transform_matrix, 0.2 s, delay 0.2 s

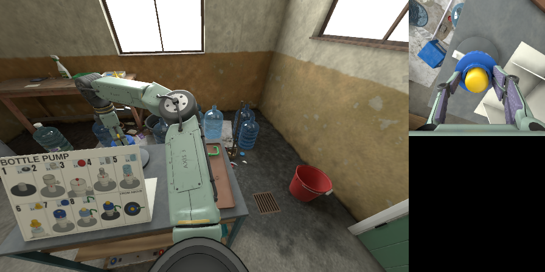R 750 331 168, 0 0 -100, -87 -49 0, 66. Base. Camera 241 -8 584, 76 -7 -65, -10 -100 0
matrix: 0.492 -0.871 0.000 0.750 -0.871 -0.492 -0.002 0.331 0.001 0.001 -1.000 0.168; gripper: 0.066
base: 0.000 0.000 0.000

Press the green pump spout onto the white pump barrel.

matrix: 0.477 -0.879 -0.001 0.750 -0.879 -0.477 -0.001 0.318 0.000 0.001 -1.000 0.203
